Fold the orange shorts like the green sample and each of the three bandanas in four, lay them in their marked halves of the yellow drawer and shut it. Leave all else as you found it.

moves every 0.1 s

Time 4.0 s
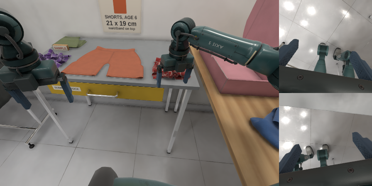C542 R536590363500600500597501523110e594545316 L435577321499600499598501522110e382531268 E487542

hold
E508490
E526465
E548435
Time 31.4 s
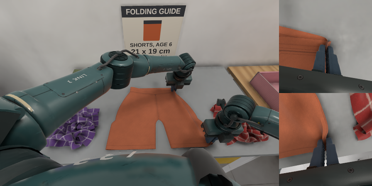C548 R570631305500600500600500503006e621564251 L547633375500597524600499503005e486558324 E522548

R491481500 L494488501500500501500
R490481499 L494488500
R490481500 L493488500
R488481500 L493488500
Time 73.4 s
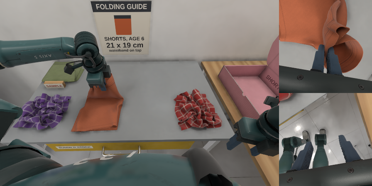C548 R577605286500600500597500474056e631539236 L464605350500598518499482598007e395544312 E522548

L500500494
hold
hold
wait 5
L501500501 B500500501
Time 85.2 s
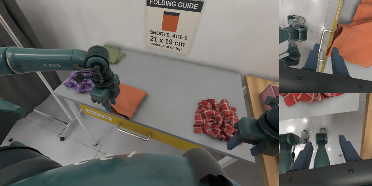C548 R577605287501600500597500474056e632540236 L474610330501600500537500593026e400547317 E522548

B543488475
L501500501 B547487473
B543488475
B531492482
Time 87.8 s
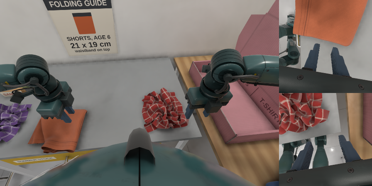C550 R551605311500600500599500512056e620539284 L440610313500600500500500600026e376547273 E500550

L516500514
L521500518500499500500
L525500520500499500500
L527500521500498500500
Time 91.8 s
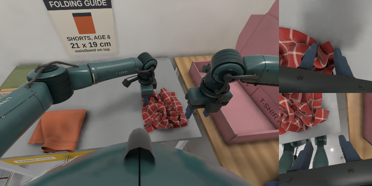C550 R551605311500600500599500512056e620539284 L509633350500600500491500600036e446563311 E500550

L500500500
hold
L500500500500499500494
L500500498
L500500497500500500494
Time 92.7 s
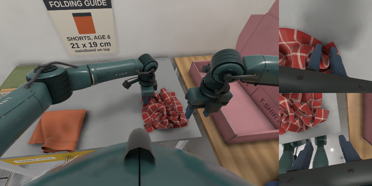C550 R551605311500600500599500512056e620539284 L509633348500600500490500600019e446563311 E500550

hold
L500500499500500500496
hold
L500500500500500500497
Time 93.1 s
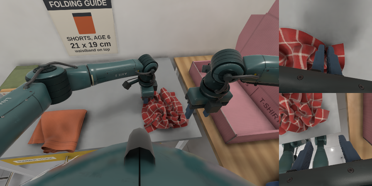C550 R551605311500600500599500512056e620539284 L509633347500600500490500599007e445563311 E500550

hold
L500500500500500500497
hold
hold
L500500500500500500504
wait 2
L499497501
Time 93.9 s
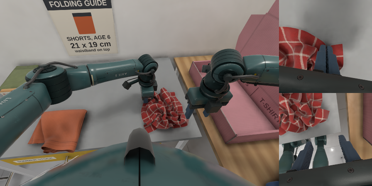C550 R551605311500600500599500512056e620539284 L509633347500600500490500600002e445563311 E500550

L497494501
L493491502
L491489502
L488491503
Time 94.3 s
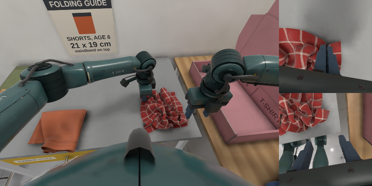C550 R551605311500600500599500512056e620539284 L507629348500600500490500599002e442561311 E500550

L487494503
L485496504
L484497504
L483498504
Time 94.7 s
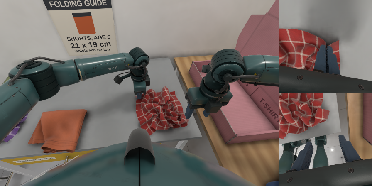C550 R551605311500600500599500512056e620539284 L501627350500600500490500600002e437560311 E500550

L482498504
L482498504
L483499504
L486500503
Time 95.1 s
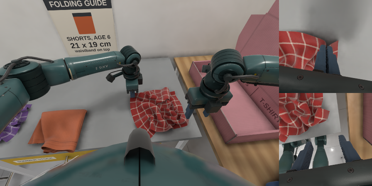C550 R551605311500600500599500512056e620539284 L493627351500600500490500600002e431560310 E500550

L489500503
L494500501
hold
L500500500
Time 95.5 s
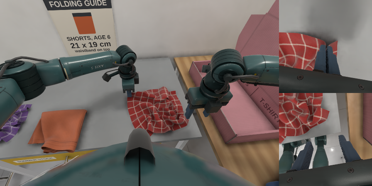C550 R551605311500600500599500512056e620539284 L490627352500600500490500600002e429559310 E500550

hold
hold
R500500503500503500494 L499500502
R499500506500506500500 L498500503
R499501510500509500494 L496500505
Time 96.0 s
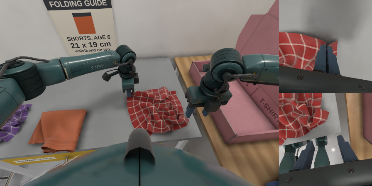C550 R551605312500600500600500508050e620539285 L490627353500600500490500600002e429559310 E500550

R498501513500512500500 L495499506
R498501516500514500494 L494499507
R498502517500515500500 L493500507
R498502517500516500494 L493500506
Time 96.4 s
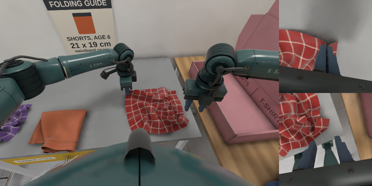C550 R550605319500600500599500488040e617540288 L487627355500600500490500599002e428559310 E500550

R498502517501516500500 L494500505
R498502517501516500494 L494500504
R499502518500516501500 L494500504
R498502518500516501500 L495500503
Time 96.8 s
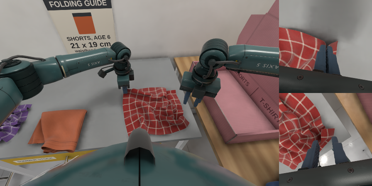C550 R549606325500600500595500468027e615540291 L485627357500600500490500599002e427559310 E500550

R498503518500516500500 L495500501
R498503518501515500500 L495501499
R499503518501515500500 L495501499
R499503518501516500500 L494502498
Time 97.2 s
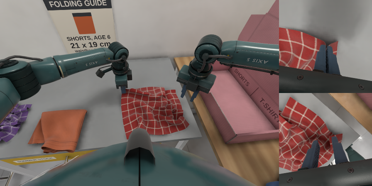C550 R549608334500600500583500444027e611542294 L483627357500600500490500600002e426559310 E500550

R498503518500516500500 L494502498
R498504519500516500500e491499508 L494503497
R498504519500516500500 L495504497
R498504519501516500500 L495504497
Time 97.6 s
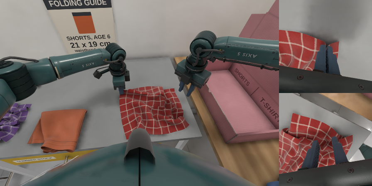C550 R548609342500600499567500426027e607541298 L480627356500600500490500599002e423559309 E500550

R498504518501515500500 L496504497
R499506517500515500500 L497505496
R499506517500516500500 L497505497
R498506516501516500500 L498504497
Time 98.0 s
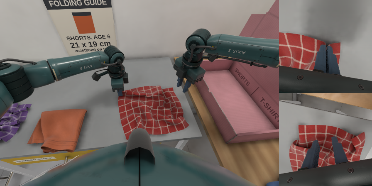C550 R547611349500600499548499412027e603543301 L479629355500600500490500600002e421560308 E500550

R498506515501516500500 L500505497
R498506515500515500500 L501505497
R497507514500515500500 L501506497
R496508513501515500500 L500506497
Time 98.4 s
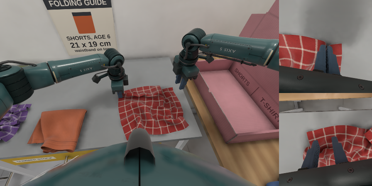C550 R546614356500600499527499404027e598545304 L479631354500600500490500600002e421561308 E500550

R497507511501514500500 L500506497
R498505508500510500500 L500504498
R498504506500507500500 L500503499
hold
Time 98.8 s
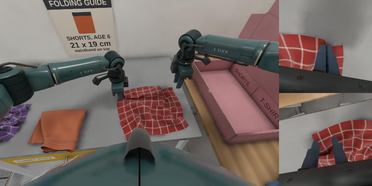C550 R545616360500600499511499401027e594546305 L479633353500600500490500599002e421562307 E500550

L500502499500500500500
hold
hold
L499502501500500500540
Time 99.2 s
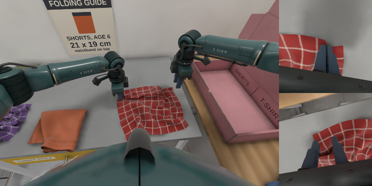C550 R545616360500600500510500401027e594546305 L479633353500600500490500599002e421562307 E500550

L499502503500500500540
R500500500500501500500 L499502506500500500540
L500500508500500500535
L499500509
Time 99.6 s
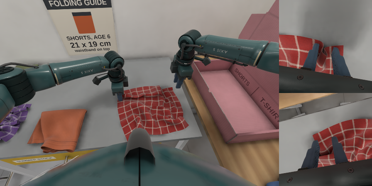C550 R545616360500600500509500400027e594546305 L479634355500600500490500599033e422562308 E500550

L499500509
L499501507
L500500505
L500500503
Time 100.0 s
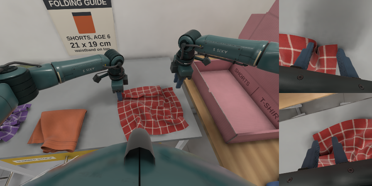C550 R545616360500600500509500400027e594546305 L478634358500600500490500599050e424562308 E500550

L500500501
hold
hold
hold
L500496500
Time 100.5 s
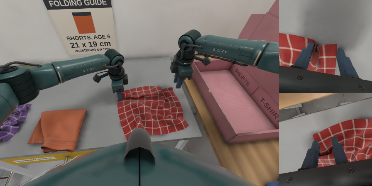C550 R545616360500600500509500400027e594546305 L478634358500600500490500599050e424562308 E500550

L500492500
L500487501
L500485501
L500484504
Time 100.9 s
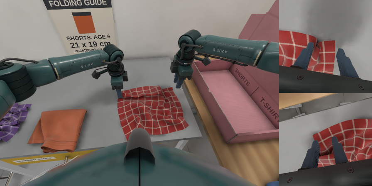C550 R545616360500600500509500400027e594546305 L478628358500600500490500599050e423559309 E500550

L501484508
L501485512
L501488514
L501491514
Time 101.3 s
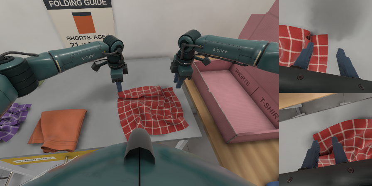C550 R545616360500600500509500400027e594546305 L479622364500600500490500599050e426556310 E500550

L501494510
L500498506
hold
L500500500
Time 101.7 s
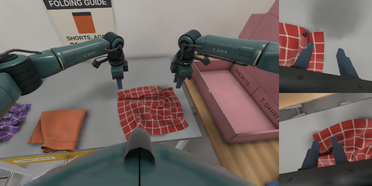C550 R545616360500600500509500400027e594546305 L479622366500600500490500599050e428555311 E500550

hold
L500500499500500500494
R499502503 L500502498500498500500
R497505505 L500504496500496500494
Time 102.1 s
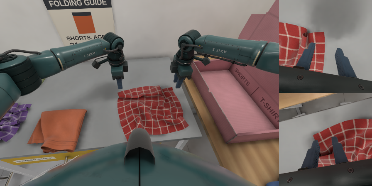C550 R545617360500600500509500400027e594546306 L479622365500600500489500599044e428556311 E500550

R495509507 L500506493500493500494
R495512509500499500500 L500508491499491500494
R495514509 L500510490499489500494
R495515508 L500511492500489499494
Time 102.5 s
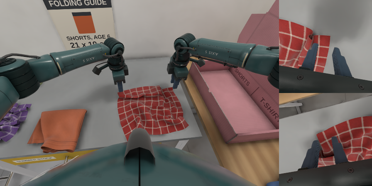C550 R542622364500600499510499401027e589549307 L479626361500600500474500597029e426558310 E500550

R497516505 L500511495500491499496
R499517502 L500512497500494500500
R500517501 L501512498500497500500
R500516501 L500511499500499500500
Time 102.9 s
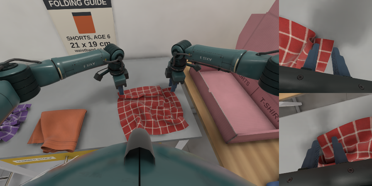C550 R542629365500600499510499401027e586553308 L479630360500600500467500594028e425560309 E500550

R501512501 L500509500
R500508500 L500506500
R500505499 L500503500
hold
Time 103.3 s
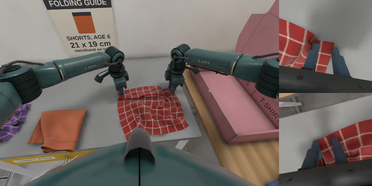C550 R542633365500600500510500401027e585555308 L479633360500600500467500594028e426561309 E500550

R500500500
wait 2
R500501500 L500501500
R500502500 L500502500
R500503500 L500503500
R500503500 L500503500
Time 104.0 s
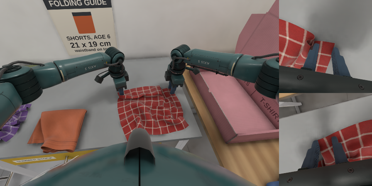C550 R542633365500600500510500401027e585555308 L479633360500600500467500594028e426562309 E500550

R500503500 L500503500
R500503500 L500503500
R500503500 L500503500
R500504500 L500503500
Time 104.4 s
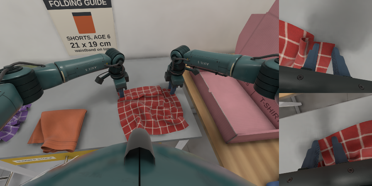C550 R542634365500600500510500401028e585556308 L479635360500600500467500594028e426562309 E500550

L500504500
hold
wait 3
R500503500500500500494 L500504500500500500494
hold
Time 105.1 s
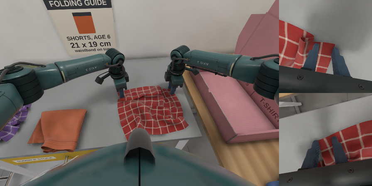C550 R542634365500600500510500401026e584556308 L479635361500600500467500594025e427562309 E500550

L500503500500500500494
R500504500501500500494 L499503500500500500494
L499503500500500500494
R501503501500500500494 L499504501500500500494
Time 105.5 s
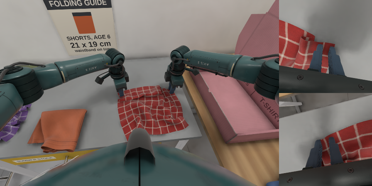C550 R542634365500600500510500401016e585556308 L479635360500600500467500594014e426562309 E500550

L499504501500499500495
R500503500500500500496
R500503500 L500503500500500500497
R500504500500500500497
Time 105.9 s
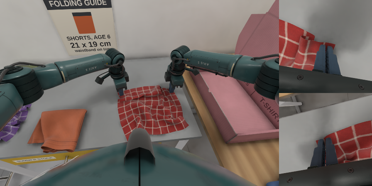C550 R542634365500600500510500401004e585556308 L479635361501600500466500594000e426562309 E500550

R500503500 L499504500
hold
hold
L499503500
R500504500
hold
R500503500
L499504500
hold
hold
hold
hold
R500504500 L499503500
hold
hold
R500503500 L499504500
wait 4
L499503500
hold
R500504500
L499504500
R500503500
hold
hold
hold
L499503500
hold
R500504500
L499504500
R500503500
hold
hold
hold
L499503500
hold
R500504500
L499504500
R500503500
hold
hold
hold
L499503500
hold
R500504500
L499504500
R500503500
hold
hold
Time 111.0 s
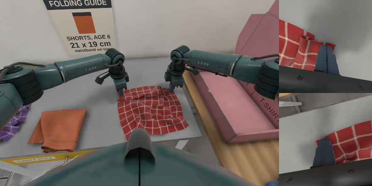C550 R542634365500600500510500401000e585556308 L479635361501600500467500594000e426562309 E500550

R500499500500500500540
R500497499500500500540
R501495498500500500540
R501495497500500500532
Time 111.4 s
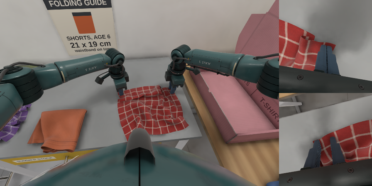C550 R542632364500600500510500401026e586555308 L479635360501600500467500594000e426562309 E500550

R502497495
R503499492
R502500491
R501501493
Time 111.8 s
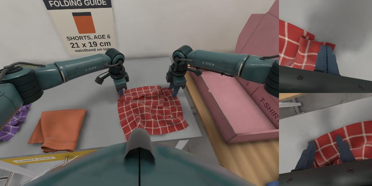C550 R543632361500600501510501401044e589554307 L479635360501600500467500594000e426562309 E500550

R501501497
R500501499
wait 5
R500501501
hold
hold
hold
R500502500
